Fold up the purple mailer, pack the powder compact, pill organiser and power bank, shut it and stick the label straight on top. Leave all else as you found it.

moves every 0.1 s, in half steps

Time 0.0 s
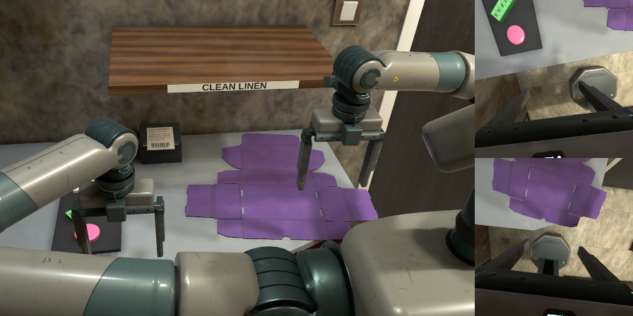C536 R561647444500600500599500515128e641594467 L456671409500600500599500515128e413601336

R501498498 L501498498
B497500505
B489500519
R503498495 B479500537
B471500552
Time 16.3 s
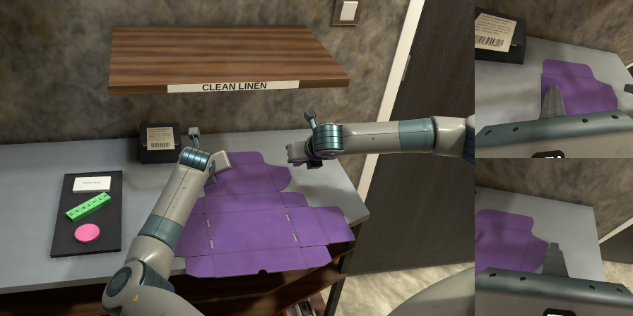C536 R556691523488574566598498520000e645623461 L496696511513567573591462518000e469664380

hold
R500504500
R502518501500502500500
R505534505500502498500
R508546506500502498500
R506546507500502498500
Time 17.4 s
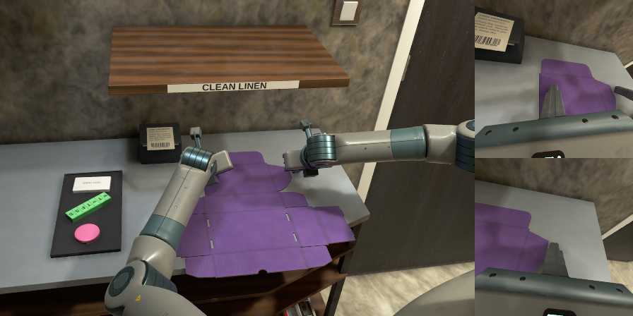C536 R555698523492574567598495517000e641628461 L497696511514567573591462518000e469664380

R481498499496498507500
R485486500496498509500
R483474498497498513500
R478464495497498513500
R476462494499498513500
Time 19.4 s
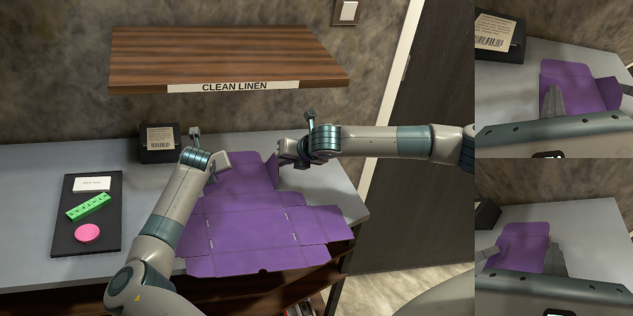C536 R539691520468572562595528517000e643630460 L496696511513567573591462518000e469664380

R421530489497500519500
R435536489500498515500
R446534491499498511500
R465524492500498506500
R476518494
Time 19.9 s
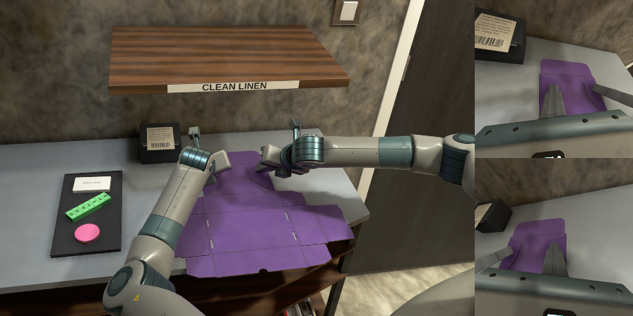C536 R528696519462569562592536516000e635637459 L496696511513567573591463518000e469663380

hold
hold
hold
R491482496 L505484497
R501444496496496501518 L503440495
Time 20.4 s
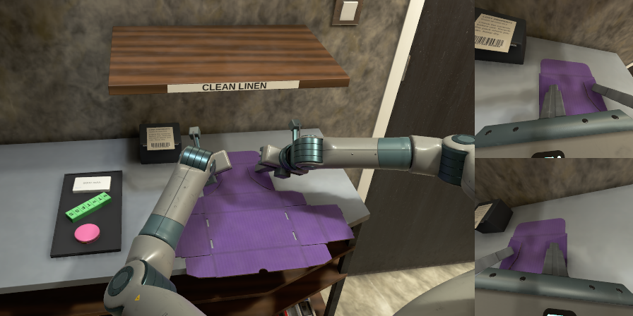C536 R528696519462569562592536516000e635637459 L496696511513568572591463519000e469663380

R511410495500496492500 L503400489
R531396492503498481526e503420512 L501384473498502499500
R538420478505498472500e490428509 L514416434493504498500
R540460471506498467506e487446505 L525458401489506497500
R538496470506500466500 L533494378484508496500
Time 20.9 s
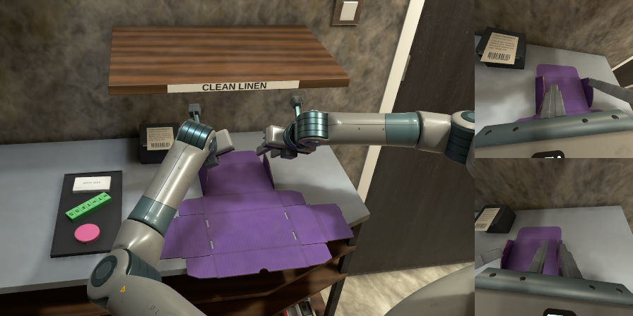C536 R533680516471572562596523518032e636622461 L498678502515571569591463518000e462657379

R531514476506500467500 L536510371483510496500e454518450
R520528497505500478500 L536520371483510496500e459516451
R507540519501500489500 L538528371481508497500
R501548535 L538534371481508497500
R495548536 L538534373481508497500
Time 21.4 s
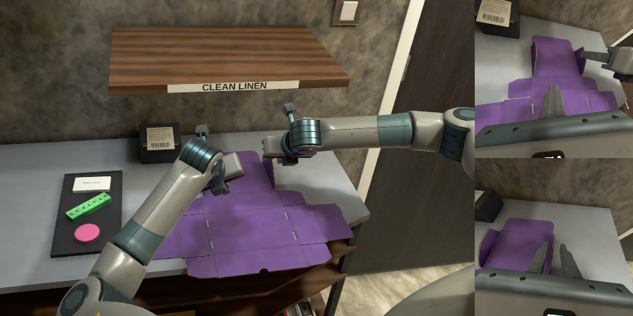C536 R536686517482574564598507519032e632622461 L506682474521578558591463518000e453661367

R496534524 L536536373483508496500
L536540380483508496500
L527554409487506497500
L519568444491504498500
L510564473
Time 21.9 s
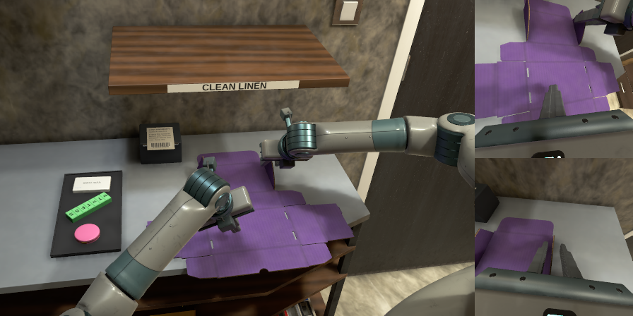C536 R536691520482574564598507519032e630625461 L513692452525584549591463517000e449668356

L503550489
L501528496
hold
hold
R500500500
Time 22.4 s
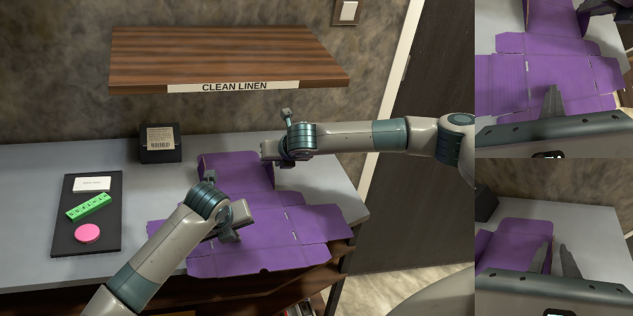C536 R536691520482574564598508519032e630625461 L513697451526583549591462517000e450671353

hold
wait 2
R496498499
R492498500500498500497
hold
R496498499500498500497
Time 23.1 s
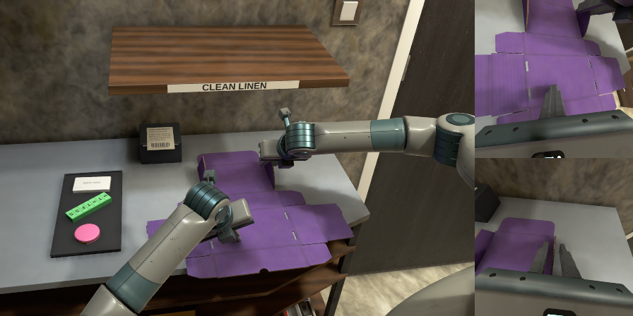C536 R535691521481574564598508520026e630625461 L513697451526583549591462517000e450671353

hold
R500498498500498500497
R502498500
R502498500500500500497
hold
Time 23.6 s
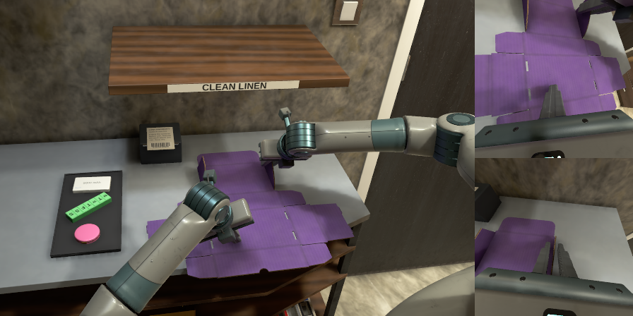C536 R535691521481574564598508520020e630625461 L513697451526583549591462517000e450671353

R500498498502500500497
hold
R501498498500500500497
hold
R502498500500500500497
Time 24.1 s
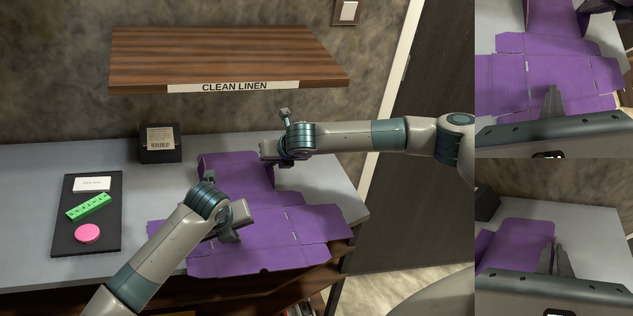C536 R535691521481574564598507520011e630625461 L513697451526583549591462517000e450671353

hold
R500500500500500500497
hold
R500500498500500500497
hold
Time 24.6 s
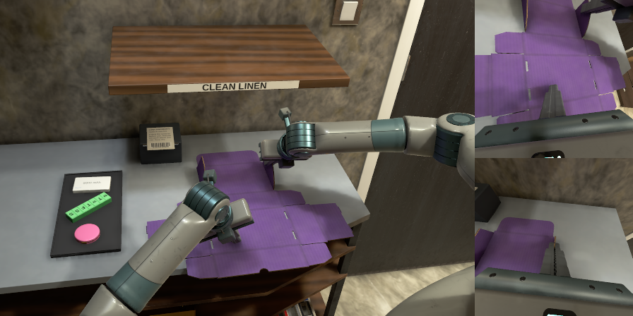C536 R535691521481574564598507521002e630625461 L513697451526584549591462517000e450671353

R499494494
R500474485
R504450474
R506424451
R509410430496500501508
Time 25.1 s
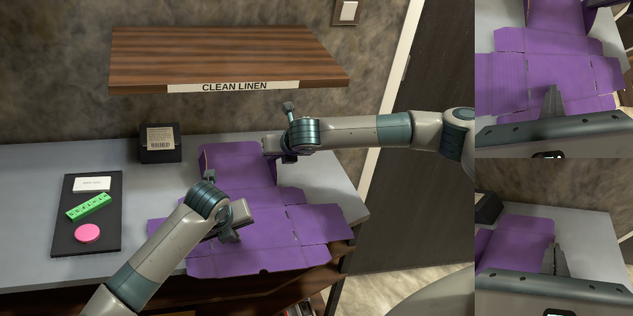C536 R537682517482572567598506520003e632621461 L513697450526584548591462517000e449671353

R510408409
R514414400
R518430390496500501508
R520448382
R520464384
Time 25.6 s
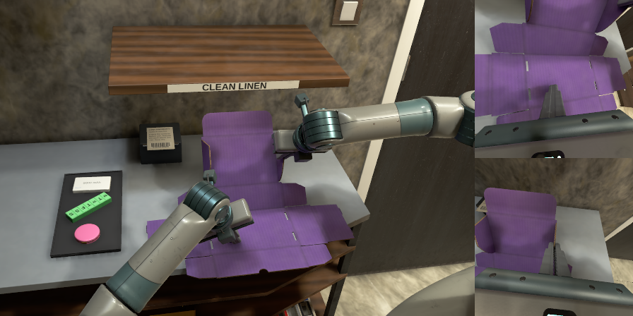C536 R540666495482573566598506521004e637611462 L513697450525584548591462517000e449671353

R519480386
R521498385
R522512381
R524530381
R522542389
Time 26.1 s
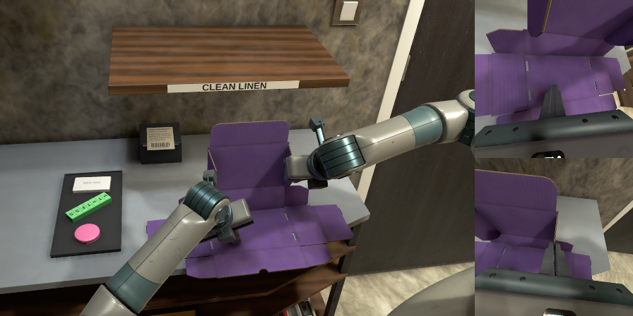C536 R545667470481573565598506521004e635611462 L513697450526584548591462517000e450671353

R514534424
R507520461
hold
hold
hold
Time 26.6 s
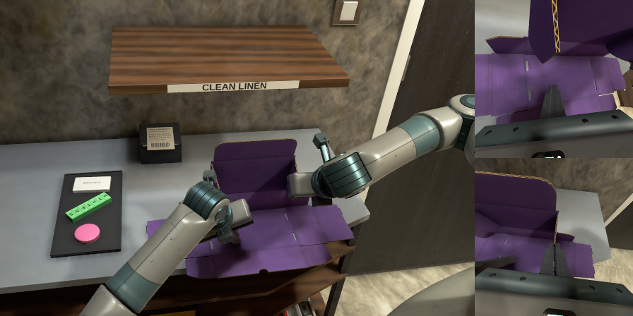C536 R546671463482574565598506520004e632614462 L513697450526584548591462517000e450671353

R502500500499500502526
hold
hold
hold
R502498500500500500517
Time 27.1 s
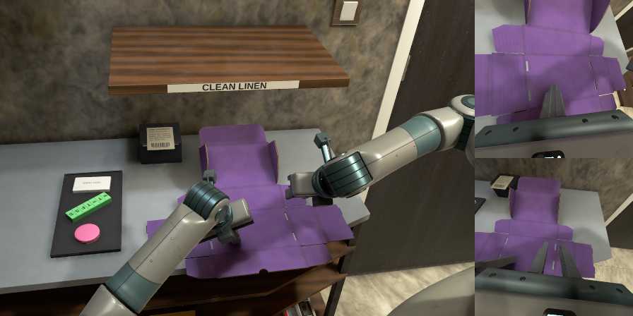C536 R547671463481574564598507520044e633614462 L513697450526584548591462517000e450671353

R512492497499502502500
R524486498494504508509
R534486506488510517500
R539492515482516525508
R538500521479520530500
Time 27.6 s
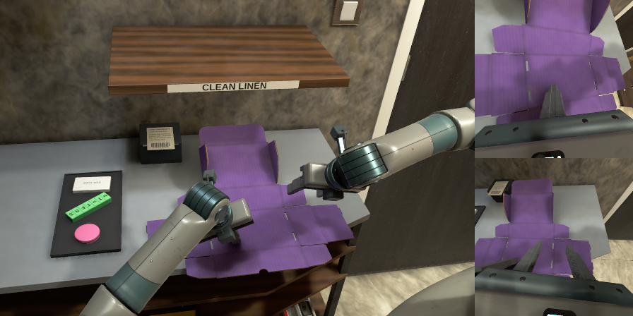C536 R552669464477577560597519512064e642615461 L513697450526584548591462517000e450671353

R537502524477522533508
R533504525475522531500
R529504524473522532506
R522506523472522530500
R518508522470522528507
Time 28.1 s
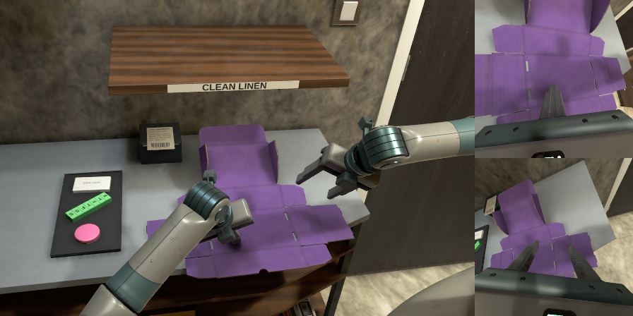C536 R559670470468581548590542490084e661620458 L513697450526584548591462517000e449671353

R514510521469522526500
R511512520467520525505
R509514520467520525500
R507514521467520523505
R503514520465520523500
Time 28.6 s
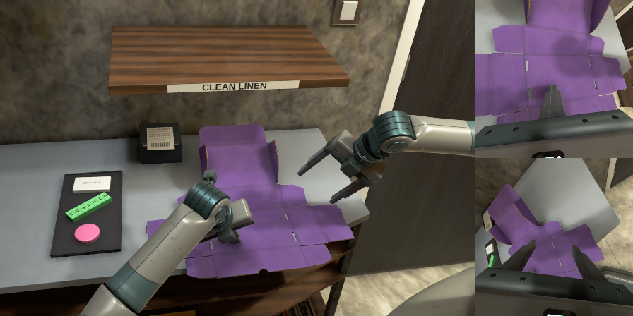C536 R561673475459585533577552464095e673625454 L513697450525584548591462517000e449671353

R501514518465520523506
R501516518465520523500e530512486
R502516518467520523505e528512487
R502516518467518523500e525520485
R501514518464518521504e521526486
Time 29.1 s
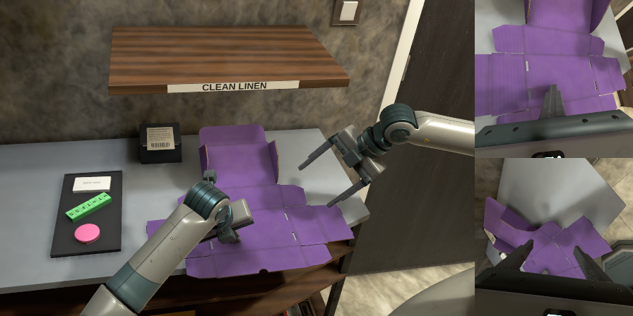C536 R561677479447583517561550439110e679628451 L513697450525584548591462517000e449671353

R500514516464518521500e517526487
R500514516466518521506e516526488
R500516516466520521500e516526488
R499516519466520521504e512528489
R497518519464518521500e502526493
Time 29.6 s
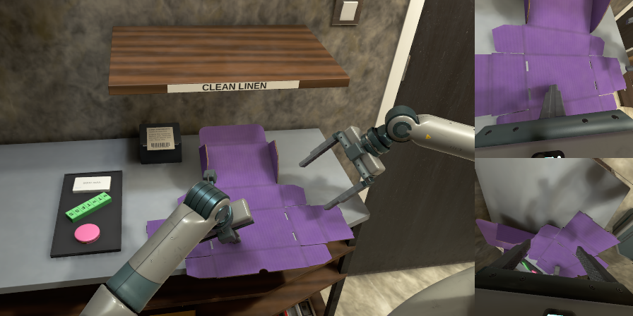C536 R561681483436577503543539418120e683634448 L513697450525584548591462517000e450671353

R493518520464518521504e499530494
R489520523464518521500
R484524525464516519500
R471530532461512516500
R454538538458508515500
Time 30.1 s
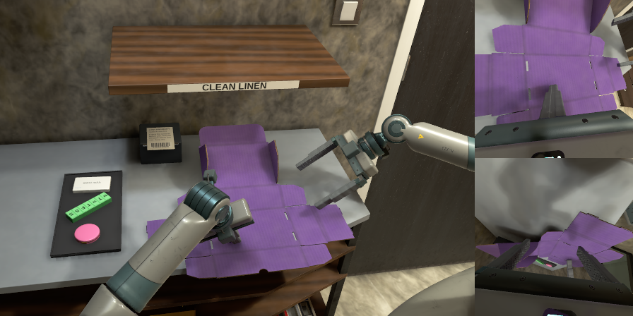C536 R558686489425565490528518406124e680641448 L513697450525584548591463517000e449671353

R433546546457504511500
R420550549459502508500
R404538530468500506500
R398520505482500502481
R421488466498506500500
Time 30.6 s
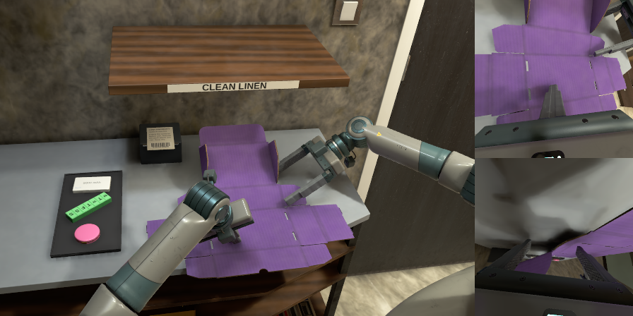C536 R538695496422557475527495404105e654651453 L513697450526584548591462517000e449671353

R455458437510514498467
R490438420513516495500
R507430412510508489487
R512442415506502484500
R513460418506500482484
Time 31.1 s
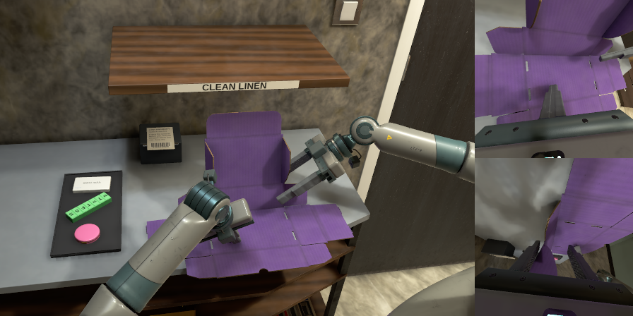C536 R537683479425564485520500402059e664643454 L513697450525584548591463517000e449671353

R508506440507502478500
R500562467510504475500e480486509
R495592489509504477500e469506508
R497588495e476520502
R499570496
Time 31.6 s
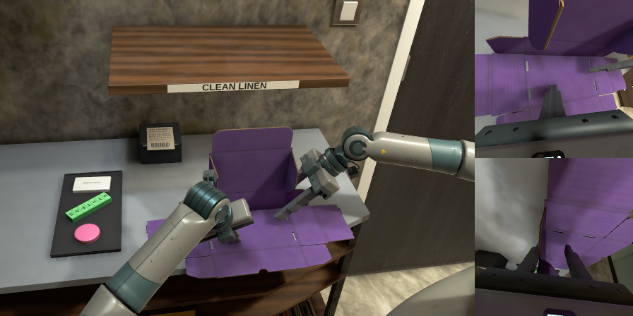C536 R537695474434575491517504402057e663639455 L513697450526584548591462517000e450671353

R501556496
R501542496500500498500
hold
hold
hold
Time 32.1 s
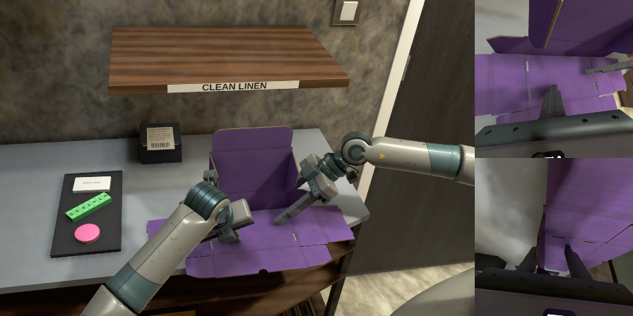C536 R537697474434574490517502402057e662642454 L513697450525584549591463517000e450671353

L508474490499498504500
L516444475500498510500
L539442451501498514500
L557464432500500515500
L571490420500500515500
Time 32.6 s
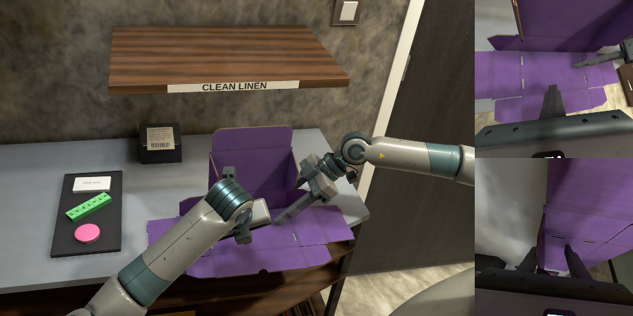C536 R537697474434574489517502402057e662642454 L521690441518585549594470518000e450669357

L574500416500500515500e530510530
L576506415500500515500e538514536
L574508417500500515500e538500546
L566516428499500513500e528482547
L552530444499500511500e516470539
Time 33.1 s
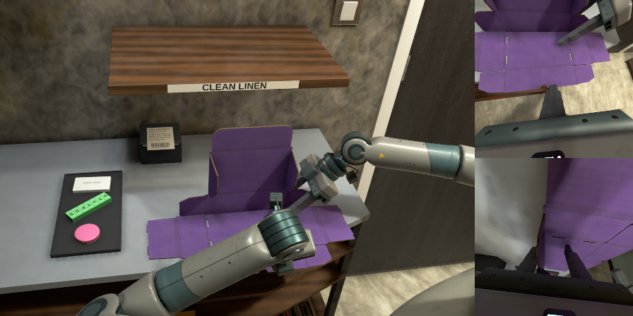C536 R537697474434574489518502402057e662642454 L537692424508586550596481518000e458670366

L533560469e507494511
L517584494e504522484
L503570520e501524481
L495532538
L493486539
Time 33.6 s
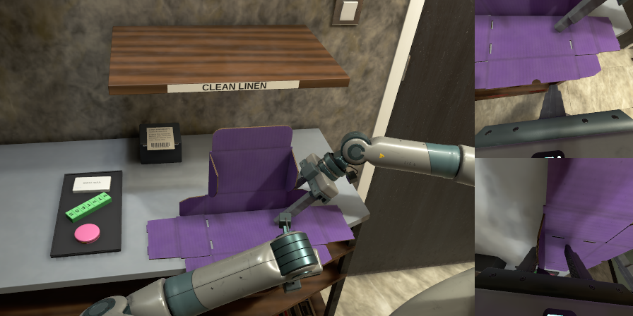C536 R537697474434574489518502402057e662642454 L539704426506587549597483519000e459671366

L493454531500500500500
L493438531
L489430548
L483434572500500492500
L478446586498500484500
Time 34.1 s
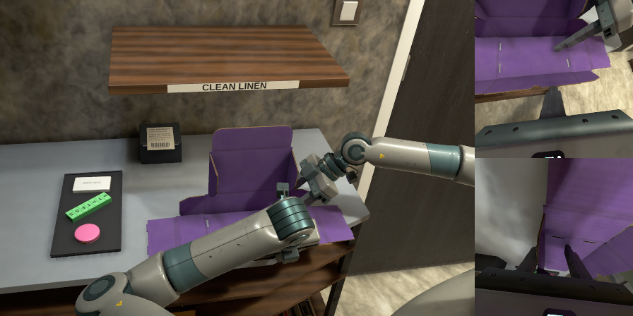C536 R537697474433574490517502402057e662642454 L538691435508588548596481518000e459663372

L482472593
L487496590500500492500e506484515
L494508567
hold
L499488486
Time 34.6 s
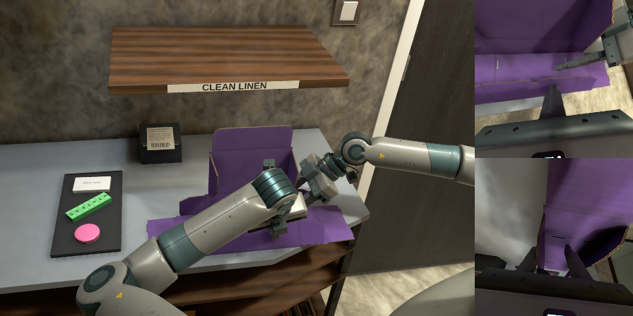C536 R537697474433574490517502402057e662642454 L536690449513588546595476518000e459659375

L498464451504500499500
L477436450505498497500
L450420471507498494500
L420430495509498494500
L401450506509498494500
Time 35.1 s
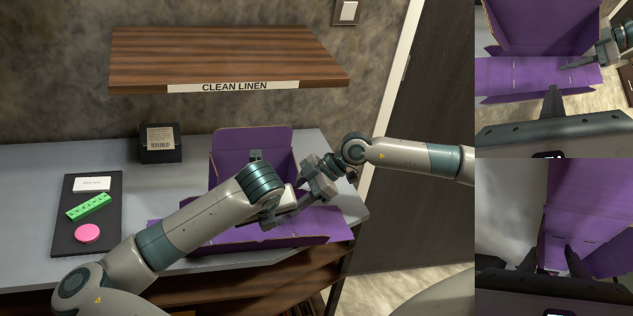C536 R537697474433574490517502402057e662642454 L527677442515585550594473518000e452655370

L391474509507498494500
L386488512507498496500e440502418
L384496513507498496500
L384500513507498496500
L383498517507498496500
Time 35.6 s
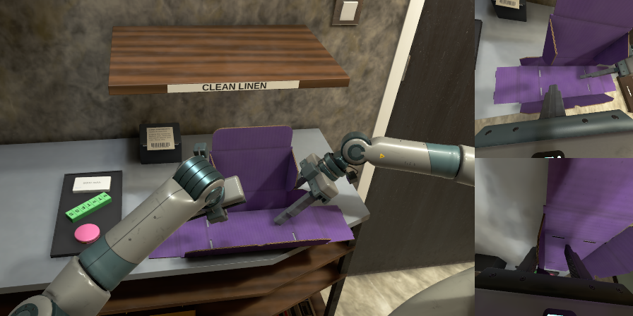C536 R537697474433574490517502402057e662642454 L501675445517582555593468518000e439654352

L389500526505498497500
L406502553505498497500
L429506578
L453508599504498499500
L468508609
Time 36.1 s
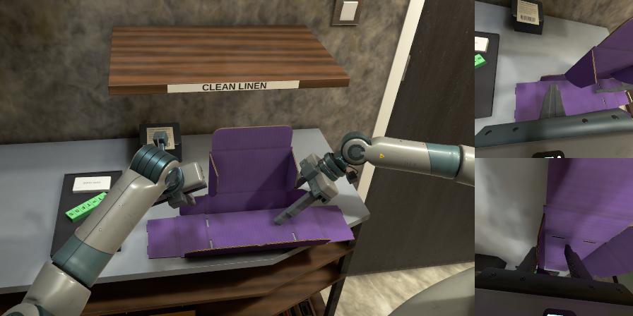C536 R537697474433574490517502402057e662642454 L484676460519579558592465517000e436652348

L475512614
L478522609502498501500
L484546576
L491570531
R501532496 L498566474
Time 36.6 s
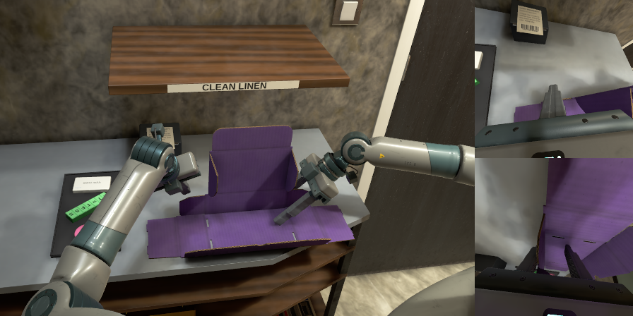C536 R537697474433574490517502402057e662642454 L480685477518579558592465518000e443654360

L503540431
L529516417502500501500e472520439
L560508425502498501500
L588512449507498502500
L600518471511496503500
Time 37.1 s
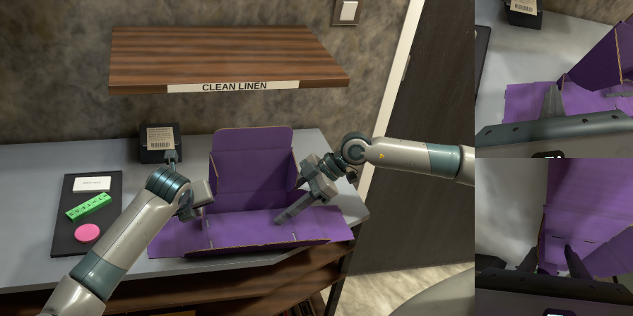C536 R537697474433574490517502402056e662642454 L490689462516577562592466518000e440660349

L594518503513496503500
L575514529511496501500
L552506545
L534500543504500499500
L518496531
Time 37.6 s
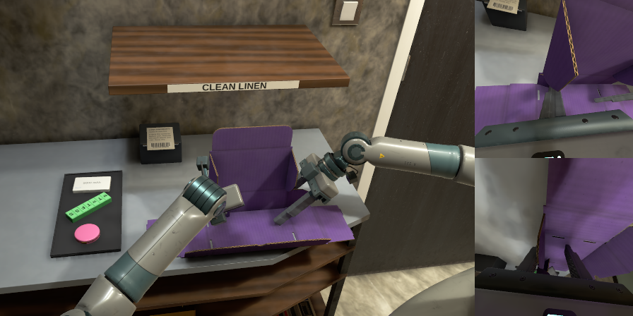C536 R537697474433574489517502402057e662642454 L504691468514573567592466518000e448667356

L507494511
L485480473498500500500
L465462436494502500500
L457444420484506502500
L462438423472510503500
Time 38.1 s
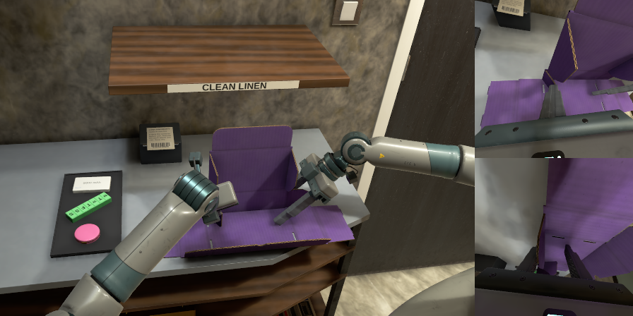C536 R537697474433574489517501402057e662642454 L499684459515577562593468518000e444663353

L470440429462512505500
L470450429458512506500e472414521
L466468422457510509500e472416513
L460484415457510509500e474428502
L465496402461508510500
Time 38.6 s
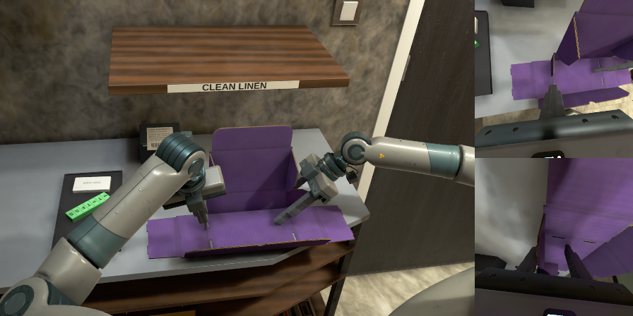C536 R537697474433574489517501402057e662642454 L492676442514593535596479519000e437646355

L477502390465508509500
L491506383471504507500
L505506387479504505500
L507504422486502503500
L504504460
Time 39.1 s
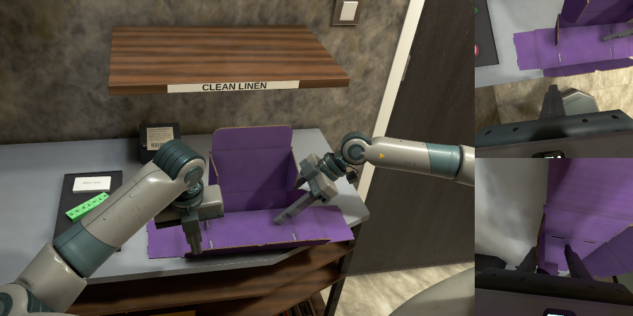C536 R537697474433574489517501402057e662642454 L491677421510598519597486519000e432642349

L501502489
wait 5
L498500500
hold
hold
hold
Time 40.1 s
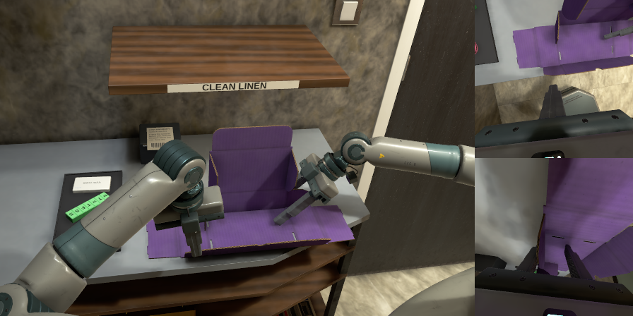C536 R537697474433574489517501402057e662642454 L491677420510598518597487519000e432642348

L499544502
L498586507
L496604509500502500500
L494586518502502500500
L484552551506500500500
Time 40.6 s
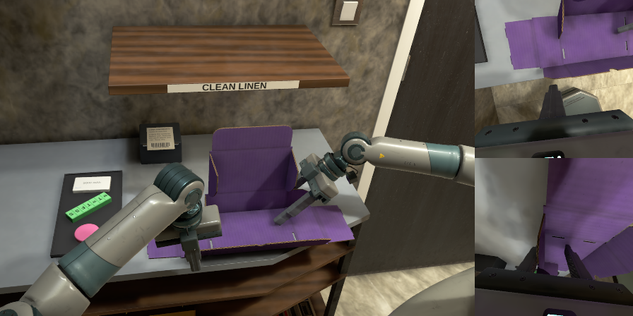C536 R537697474433574489517501402057e662642454 L490692422510598518597486518000e434650345

L478524586511498501500
L498494606515498502500
L531474606515498502500
L555472587
L564480566502500501500
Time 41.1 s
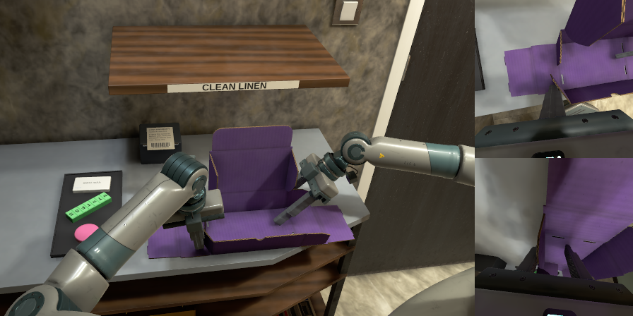C536 R537697474434574489517501402057e662642454 L493692442509596526597486518000e440651357

L555490540496500501500
L553502515491502498500
L559516489481502497500e534496545
L565526471472504495500e538502544
L551522473476504496500
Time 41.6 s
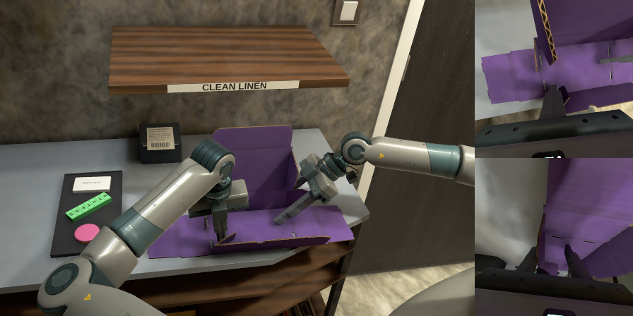C536 R537697474434574489517501402057e662642454 L506693445511598516597487518000e449650369

L525510483489502497500
L480480509511498501500
L450448523526496504500
L451416510526496506500
L474398486518498506510
